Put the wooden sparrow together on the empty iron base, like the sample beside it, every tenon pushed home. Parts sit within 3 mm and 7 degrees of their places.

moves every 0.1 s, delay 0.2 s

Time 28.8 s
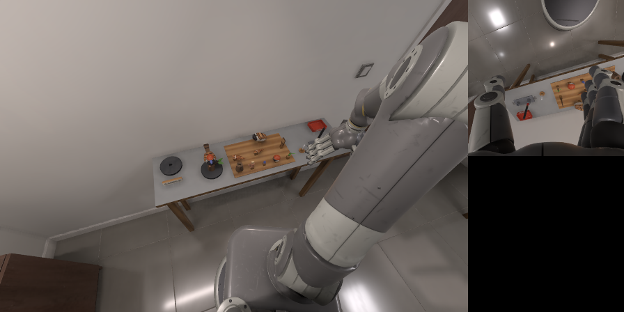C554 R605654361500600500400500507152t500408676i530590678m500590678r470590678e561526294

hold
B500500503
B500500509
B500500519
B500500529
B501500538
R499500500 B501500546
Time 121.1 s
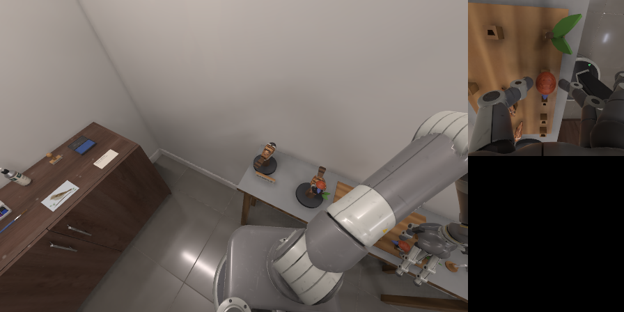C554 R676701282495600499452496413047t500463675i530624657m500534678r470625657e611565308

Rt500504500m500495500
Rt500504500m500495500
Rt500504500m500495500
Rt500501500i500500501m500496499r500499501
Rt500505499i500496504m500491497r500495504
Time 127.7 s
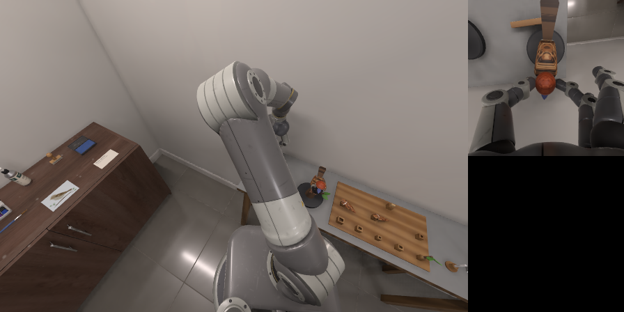C554 R550670395504600508421499562035t500469675i530595676m500527677r470595676e501549319

hold
hold
Rt500505499m500493499
Rt500501500m500499500
Rt500498500m500501500
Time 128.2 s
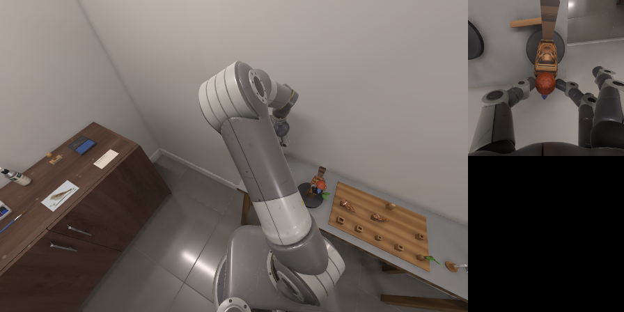C554 R550671395504600508421498561035t500469675i530595676m500527677r470595676e502550319

Rt500497500m500502500
Rt500496500m500503500
Rt500494500i500508496m500507500r500509496
Rt500496500i500517491r500516492
Ri500517490r500517490
Rt500499500i500516489m500502500r500516489
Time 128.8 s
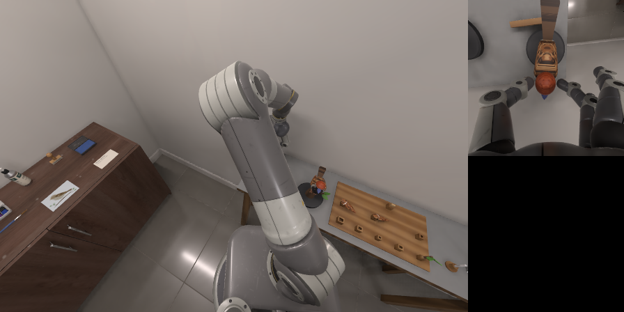C554 R550671395504600508421498561044t500464676i530597675m500532678r470597675e502550319

Ri500513490r500514490
R500496499i500510492m500501500
R499488499i500506495r500506495
R500480497t500504500i500504497m500495500
R503476495500501500500
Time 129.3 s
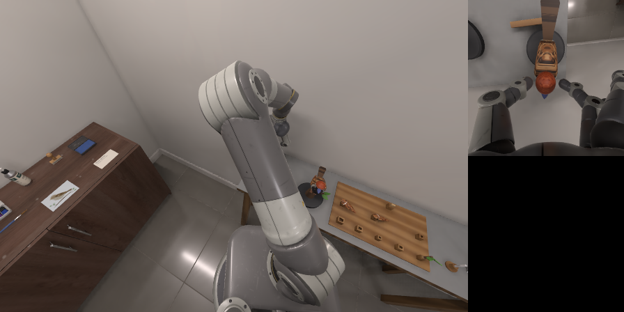C554 R550670394504600508421498561051t500462676i530622659m500536678r470623659e502549319

R512479489499504501500t500504500m500495500
R526483481499507502500t500504500m500496500
R537490473499510504500t500501500i500499501
R544495468499512504500t500504499i500498502m500493498r500497502
R547500465498512504500t500501500i500499500m500498499r500501500e525490500
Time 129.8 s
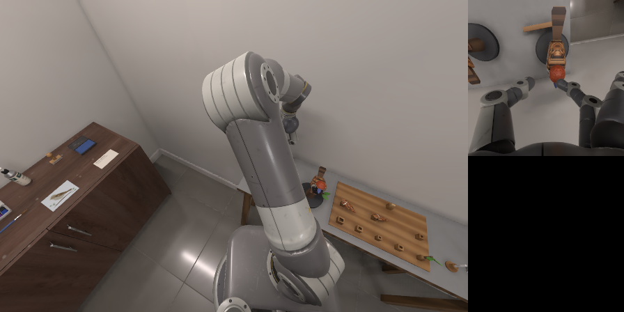C554 R557659388502600507426497567040t500467676i530625657m500530678r470624657e505543313

R547504465499513503500t500505499i500498501m500493498r500498502e526492503
R548506465500514503500t500500501i500501499m500500501r500502499
R547508465500514503500t500503500i500502498m500496500r500498502
R545510465500516503500t500500501i500505496m500504502r500501499
R544512465501517504500i500505496m500504501
